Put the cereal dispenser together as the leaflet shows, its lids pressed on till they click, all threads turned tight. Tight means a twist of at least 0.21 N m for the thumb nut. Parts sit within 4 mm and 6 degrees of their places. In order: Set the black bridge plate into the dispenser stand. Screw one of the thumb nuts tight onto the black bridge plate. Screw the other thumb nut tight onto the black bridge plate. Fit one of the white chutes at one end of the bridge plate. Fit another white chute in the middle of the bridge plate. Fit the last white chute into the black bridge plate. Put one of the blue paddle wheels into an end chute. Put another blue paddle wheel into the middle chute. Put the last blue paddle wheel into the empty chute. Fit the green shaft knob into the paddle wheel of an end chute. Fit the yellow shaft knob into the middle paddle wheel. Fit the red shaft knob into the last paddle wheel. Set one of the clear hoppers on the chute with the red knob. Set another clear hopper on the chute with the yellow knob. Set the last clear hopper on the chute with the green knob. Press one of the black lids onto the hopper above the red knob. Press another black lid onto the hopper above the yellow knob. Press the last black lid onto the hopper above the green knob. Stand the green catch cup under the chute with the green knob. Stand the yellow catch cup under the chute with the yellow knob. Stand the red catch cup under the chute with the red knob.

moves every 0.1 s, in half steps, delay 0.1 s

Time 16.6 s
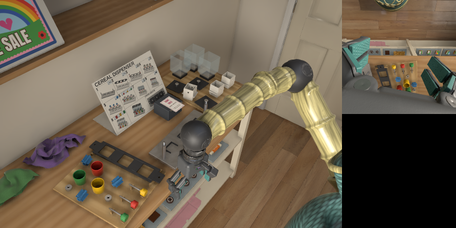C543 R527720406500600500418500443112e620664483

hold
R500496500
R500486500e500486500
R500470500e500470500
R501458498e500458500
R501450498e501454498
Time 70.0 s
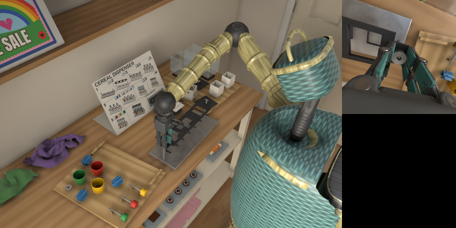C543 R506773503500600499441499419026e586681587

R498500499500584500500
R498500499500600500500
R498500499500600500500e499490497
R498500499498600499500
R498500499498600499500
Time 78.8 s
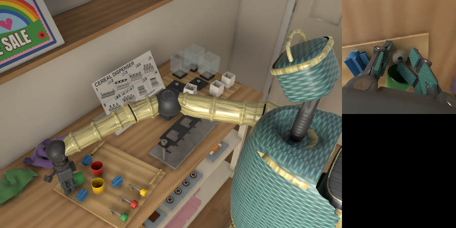C543 R403800457500600500444500583039e510715504

R500488500
R500460500
R500440500
R501438498
R501458498
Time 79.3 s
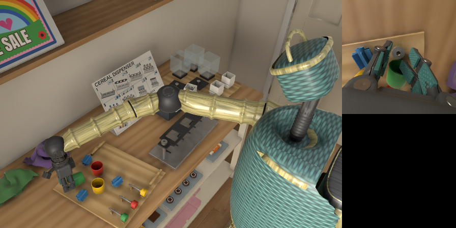C543 R403792457500600500444500583038e511711506

R500482500
hold
hold
hold
R501528498500496500500
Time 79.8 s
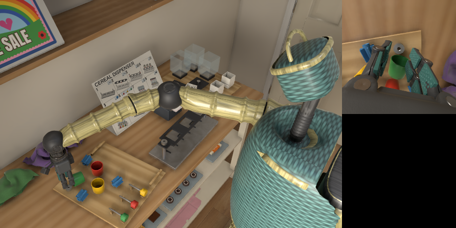C543 R403787457500600500444500583041e511708506

R500554500500492500500
R500564500
R500550500
R503530499
hold
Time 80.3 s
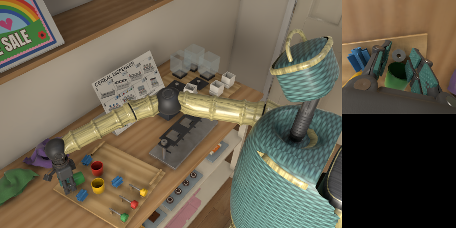C543 R403799457500600499441501581041e510715505

R500500500
R500500500500500500460
R500500500500500500460
R500500500500500500462
hold
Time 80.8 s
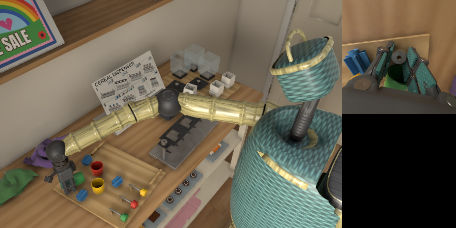C543 R403800457500600500441500581027e510715505

hold
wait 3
R502468501500494500500
R504432502500488500500
R513406510500478500500
R525398518500468500500
